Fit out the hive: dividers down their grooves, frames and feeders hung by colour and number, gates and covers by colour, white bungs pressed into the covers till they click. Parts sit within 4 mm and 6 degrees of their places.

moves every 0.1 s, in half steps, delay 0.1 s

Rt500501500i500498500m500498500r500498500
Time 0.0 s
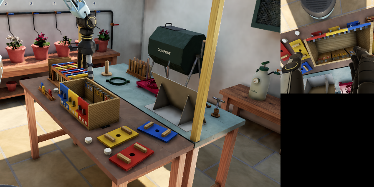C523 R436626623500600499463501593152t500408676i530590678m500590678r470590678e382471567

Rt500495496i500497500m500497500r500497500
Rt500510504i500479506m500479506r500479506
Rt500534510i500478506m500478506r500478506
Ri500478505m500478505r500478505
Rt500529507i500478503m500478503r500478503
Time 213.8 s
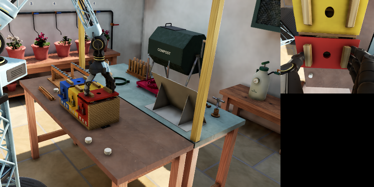C523 R453653618500600499578500563134t500419676i530577678m500577678r470576678e395484615

R498510503
R499510502
R497510500
R498510499
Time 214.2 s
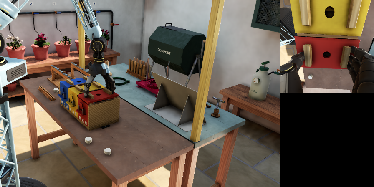C523 R453655618500600499578500563134t500419676i530577678m500577678r470576678e397485616

R500506500
hold
R500498500
hold
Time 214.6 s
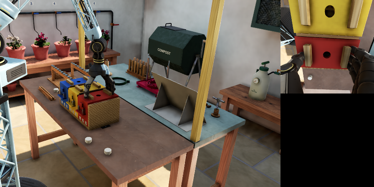C523 R453656618500600500578500563134t500419676i530577678m500577678r470576678e398486615

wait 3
Rt500532503i500481503m500480503r500482503
R500500500t500529504i500487503m500482503r500487503
Rt500512503i500498501m500490503r500499501
Rt500503503i500519496m500502502r500519496
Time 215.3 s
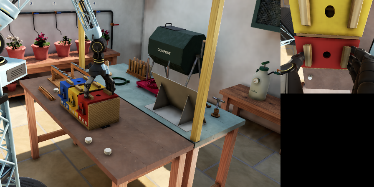C523 R453656618500600499578500563134t500419676i530577678m500577678r470577678e398486616

Rt500491500i500532490m500510501r500534489
Rt500488499i500536485m500507501r500536485
Ri500524487m500509499r500523487
Ri500515490r500515488
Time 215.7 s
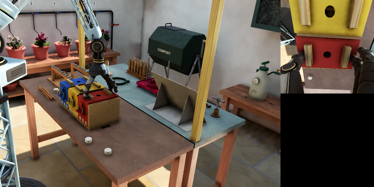C523 R453656618500600499578500563150t500412677i530607670m500586679r470608669e398486615

Ri500511492m500504499r500510492
hold
R500486500t500504500m500496500
R500462497t500507500m500492500
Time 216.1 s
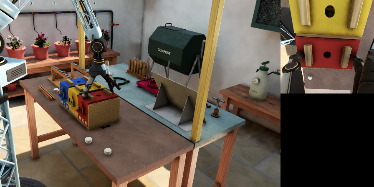C523 R453656618500600499578500563152t500407676i530624658m500591678r470624657e398486616

R498450480501484498500t500510500m500490500
R495456451500460500500t500510499m500490499
R497474426500442500500t500510499m500490499
R496488418500436500500t500508500m500490500
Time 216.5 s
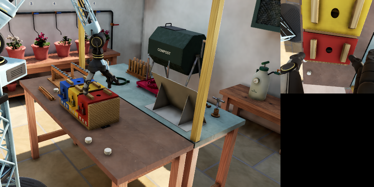C523 R452648614501600500569500573139t500418676i530624658m500579679r470624657e394480609

R494498417500434500500t500507500m500490500
R494500417502432501500t500506500m500490500
R496500418502434501500t500507500m500489500
R494500417500434500500t500507500m500489500
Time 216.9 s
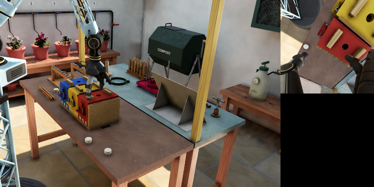C523 R451647597501600501527499596117t500427676i530624658m500567678r470624657e398475591

R495500419500434500500t500508500m500489500
R493500418499436502500t500508500m500489500e512494426
R496502418500436503500t500509500m500488500e511496427
R495506419502436501500t500509500m500488500e512500426
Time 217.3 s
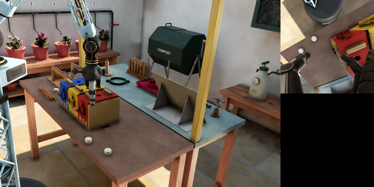C523 R449647579500600501480499598096t500435676i530624658m500553678r470624657e401473574

R495510419500436500500t500509500m500488500e514504424
R494536427500442500500t500509500m500489500e535520433
R496570441500450500500t500509500m500495500
R498598463500470500500t500509500m500495500
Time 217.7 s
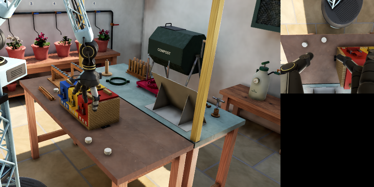C523 R448650563499600501439498579072t500444676i530624658m500539678r470624657e405474559

R500608484500488500500t500510500
R498610499t500511500m500498500
R499610502t500507500
R500596500t500505499i500499500m500490498r500498501
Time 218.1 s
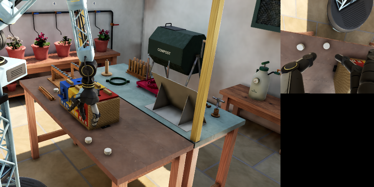C523 R448672558498600501428498569057t500455676i530624658m500535678r470624657e423490554

R497574500t500501499i500501499m500499500r500501500
R499542502t500504499m500502500
Rt500504500i500505496
hold
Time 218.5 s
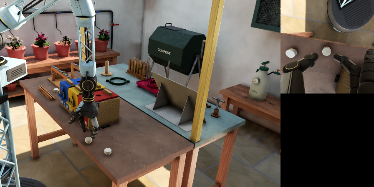C523 R448688558498600501428498569050t500459676i530622660m500532678r470624657e435504555

Ri500502498
hold
hold
R498514499
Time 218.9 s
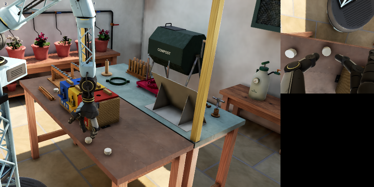C523 R448688558499600501428498570049t500463676i530625657m500535678r470625657e435504555

R500526497
R500532497
R500530500
R500526500
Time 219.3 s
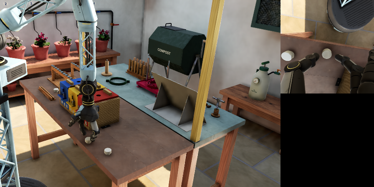C523 R448693557498600501428498570049t500463676i530625657m500535678r470625657e437508555

R500522500
R500512500
hold
hold
